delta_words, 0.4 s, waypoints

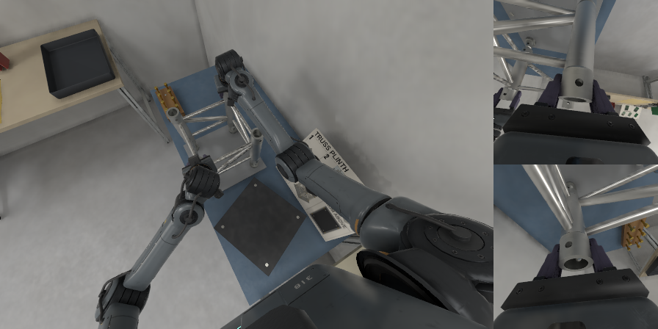R -80 584 556, -12 93 36, -95 -1 -30, 51. L -175 582 233, -32 76 56, -87 0 -49, 52. Base. Camera 1613, 0 93 36, 100 0 0

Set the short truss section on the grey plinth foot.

R left 1 down 26 away 2 cw 1 close 10 L down 27 away 1 cw 1 close 9 B500500500
